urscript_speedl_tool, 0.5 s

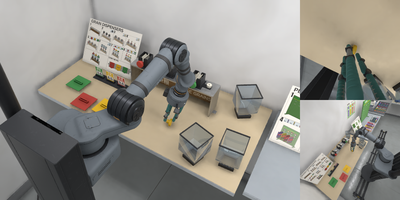R 97 1100 1017, -20 98 8, 78 11 61, 40. Base. Camera 1164, 0 69 72, 100 1 0

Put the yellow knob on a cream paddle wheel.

speedl(in_tool([-0.017, 0.019, 0.068, -0.01, 0.00, 0.03]), a=5)
rq_move(175)
set_base([0.000, 0.000, 0.000])
